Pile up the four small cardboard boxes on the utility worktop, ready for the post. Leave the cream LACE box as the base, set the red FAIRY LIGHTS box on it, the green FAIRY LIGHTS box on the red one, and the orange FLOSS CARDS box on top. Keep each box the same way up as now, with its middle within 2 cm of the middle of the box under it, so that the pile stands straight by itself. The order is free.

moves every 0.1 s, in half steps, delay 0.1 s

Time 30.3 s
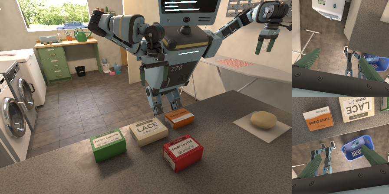C529 R509570417500600500411500454110e442507456 L675553481501600501411501454110e681506557

hold
R501502496500506500500
R505504486500516500500
R509506471500526500500
R512508458500532500500
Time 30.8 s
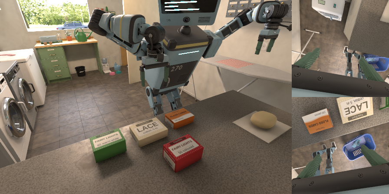C529 R509570415500600500408500461110e443506455 L675553481501600501411501454110e681506557

R515512447500536500500
R517514438500536500500
R518516433498536501500
R520516433498536501500
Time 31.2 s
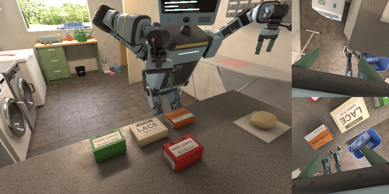C529 R513573403500600500401500487110e451502449 L675553481501600501411501454110e681506557

R522516432500536500500
R521516430498536501500e542512454
R519518431498536501500e533524452
R518518433499536498500e532526455
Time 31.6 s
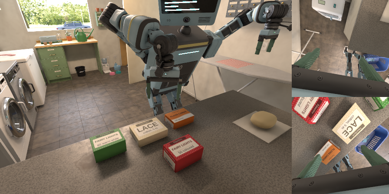C529 R517577388500600500401500515110e462501440 L675553481501600501411501454110e681506557

R520518433498536501500e536526456
R520518433498536501500e535534454
R519520431498536501500e534540454
R519520431498538501500e539536459
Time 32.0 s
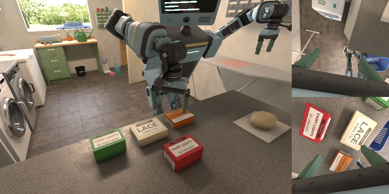C529 R522580373500600500409500542110e470508429 L675553481501600501411501454110e681506557

R520520433498536499500e543538460
R520522433498536499500e541546460
R518524435498536501500e544550462
R519522439498536501500e547546467
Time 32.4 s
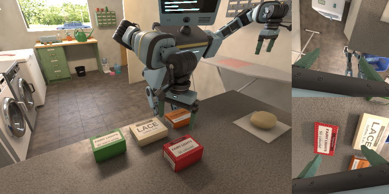C529 R526585358500600500424500565110e479517420 L675553481501600501411501454110e681506557

R516524448498536501500e546542471
R512520460498536501500e536536480
R509520471498532501500e529530484
R504518484500526500500
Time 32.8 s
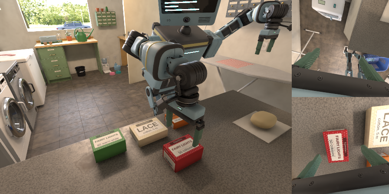C529 R529590348500600500445500584110e489526414 L675553481501600501411501454110e681506557

R502512493499518498500
R501504498
hold
hold
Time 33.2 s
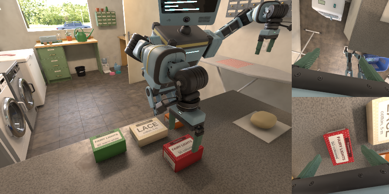C529 R530592346500600500454500589110e491529412 L675553481501600501411501454110e681506557

R500502500
R504512501
R506528500
R508550500
R507568502
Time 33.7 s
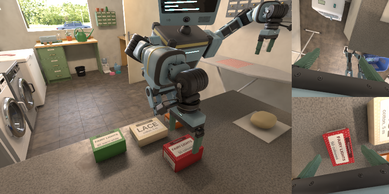C529 R530595346500600500454500589110e492530412 L675553481501600501411501454110e681506557

R504568501500498500500
R502560499
R502544499
R500528500
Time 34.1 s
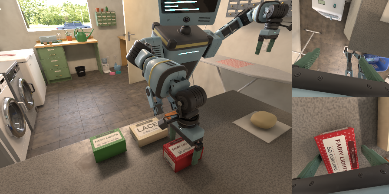C529 R532609346500600500454500589110e493536410 L675553481501600501411501454110e681506557

R500512500
hold
hold
R498500501500500500467
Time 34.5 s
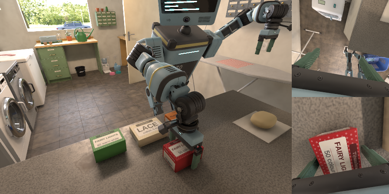C529 R532613346500600500454500589110e493538410 L675553481501600501411501454110e681506557

hold
R500502500
hold
hold
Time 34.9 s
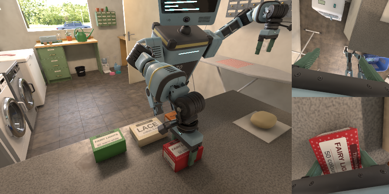C529 R532613346500600500454500589080e493538410 L675553481501600501411501454110e681506557

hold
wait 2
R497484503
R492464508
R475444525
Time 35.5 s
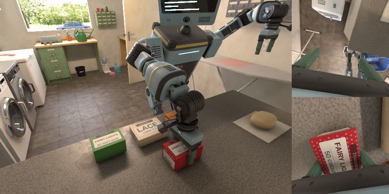C529 R531611347500600500454500589079e492537410 L675553481501600501411501454110e681506557

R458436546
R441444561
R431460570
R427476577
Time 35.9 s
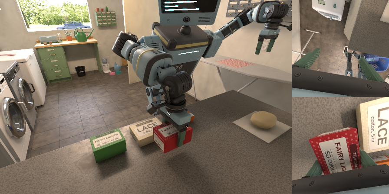C529 R521599357500600499453500589079e478527416 L675553481501600501411501454110e681506557

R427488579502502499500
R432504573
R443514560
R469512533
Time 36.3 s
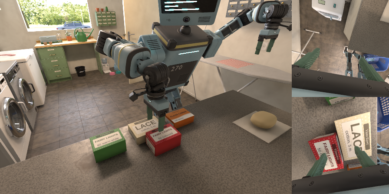C529 R506597373500600500454501589077e456526427 L675553481500600501411501454110e681506557

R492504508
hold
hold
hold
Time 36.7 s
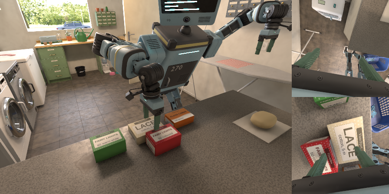C529 R503598376500600500454500589077e451528430 L675553481500600501411501454110e681506557

R506496492500500500533
R516492481
R529490470
R537492461
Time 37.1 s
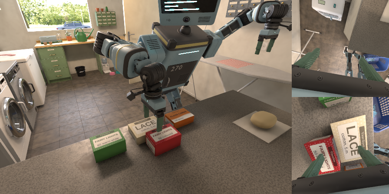C529 R506597373500600500454500589101e453527429 L675553481501600501411501454110e681506557

R540500455500498500500
R538510457
R527530470
R513542486
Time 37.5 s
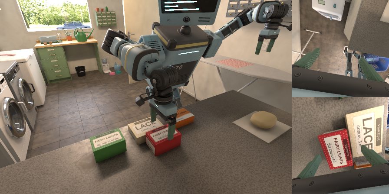C529 R514598364500600501454500589110e465525422 L675553481501600501411501454110e681506557

R501540496
R498526499
R500512500
R501504502
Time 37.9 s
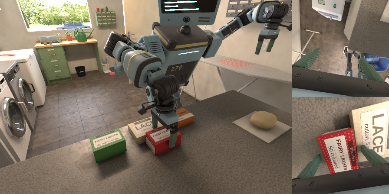C529 R515605363500600500454500589110e468528419 L675553481501600501411501454110e681506557

hold
R500500500500500500467
hold
hold
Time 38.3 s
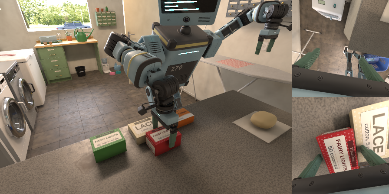C529 R515606363500600500454500589099e468528419 L675553481501600501411501454110e681506557

hold
hold
R500502500500500500497
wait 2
R499488498
R499470498
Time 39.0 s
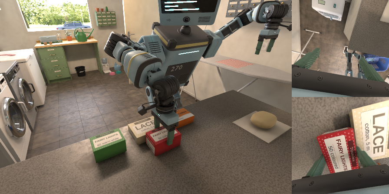C529 R515606363500600500454500589079e468528419 L675553481501600501411501454110e681506557

R501446498
R497432503
R486430518
R470442535
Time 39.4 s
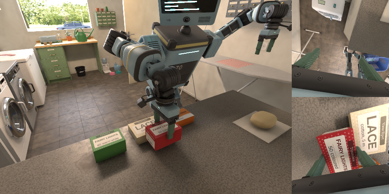C529 R515596363500600500453500588079e467524421 L675553481501600501411501454110e681506557

R456466546
R448488555
R450510554
R458524544e442540530
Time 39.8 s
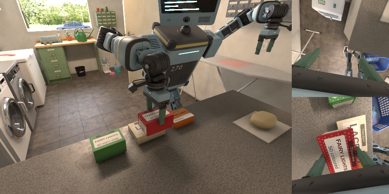C529 R506588372500600500453500589079e455523429 L675553481501600501411501454110e681506557

R474528527e461534518
R487524514
R495512505
hold
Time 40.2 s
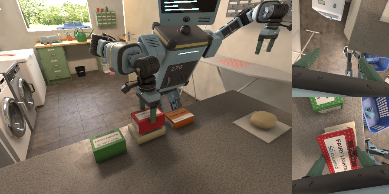C529 R499593379500600500454500589079e446529434 L675552481501600501411501454110e681506557

hold
R500500500
R500504500
R500508500
